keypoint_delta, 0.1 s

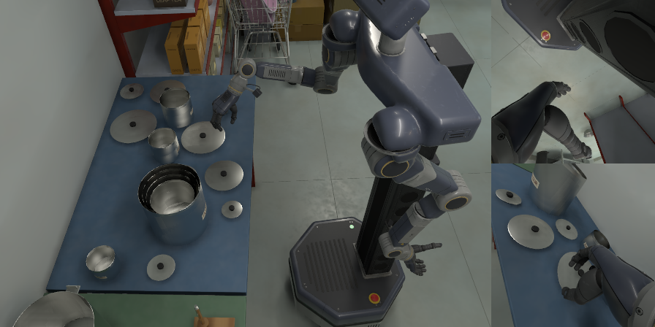R -155 1143 1152, -7 100 -4, -81 -8 -58, 44, tips 15 17 124, 24 76 125, 6 76 125, -10 40 66, -21 39 59. L 574 1406 701, 98 19 11, 19 -98 2, 96, tips 15 21 118, 21 -115 119, 4 -115 120, -13 -116 117, -28 -113 96. Base. Camera 2051, -5 77 64, 100 7 0

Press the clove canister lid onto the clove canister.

R504502450503501504499501495t500500500i500500500m500500500r500500500l500500500 L500500500500500500500500500t500500500m500499501r500500500 B500500500
